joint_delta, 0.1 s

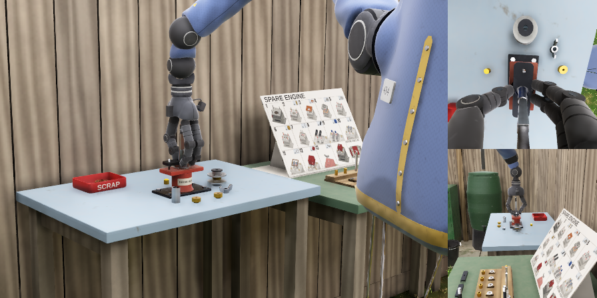R joints 6 122 -46 108 -45 19 -14, 393 -836 901, 0 0 -100, -43 90 0, 30, tips 0 -27 176, 15 26 178, -15 26 178. Torso joints 647. Base. Camera 773 1176 1322, -24 -95 -19, -97 24 1

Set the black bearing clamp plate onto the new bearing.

R499497499500501497500485t500518494i500484495m500484495
